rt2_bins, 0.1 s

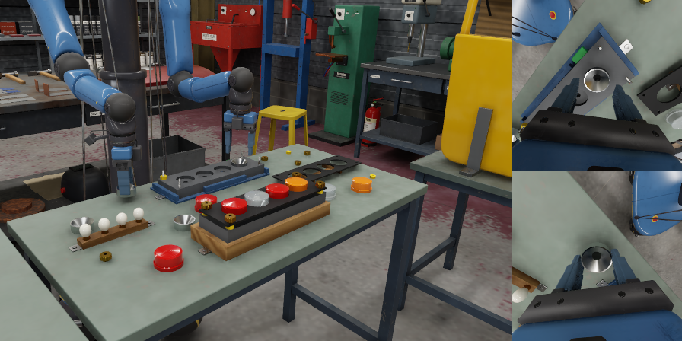R 523 81 38, 0 0 -100, -100 0 0, 52. L 355 414 85, 0 0 -100, 34 94 0, 63. Base. Camera 1698 269 525, -93 14 -35, 14 99 3

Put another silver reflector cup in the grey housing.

0 120 127 139 128 128 124 130 128 128 128 128 128 128 85 128 128 128
